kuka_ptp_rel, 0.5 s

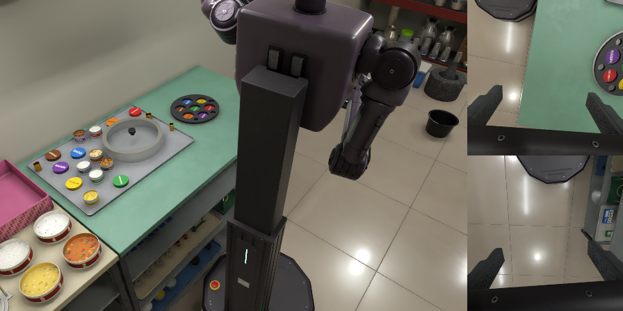R joints -10 -5 -16 118 -22 -111 36, 364 -89 1044, 0 0 -100, 0 100 0, 110. L joints -48 126 25 118 -54 8 142, 403 314 1108, 0 0 -100, 0 100 0, 110. Torso joints 945. Base. Camera -797 -281 1851, 65 36 -67, 51 -86 3

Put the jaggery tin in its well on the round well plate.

R: PTP_REL {A1 -0.10, A2 0.07, A3 -0.15, A4 0.15, A5 -0.01, A6 -0.02, A7 0.15}
L: PTP_REL {A1 8.03, A2 -6.09, A3 -7.55, A4 -0.86, A5 -2.44, A6 0.82, A7 -16.14}
L: GRIP(70.0)
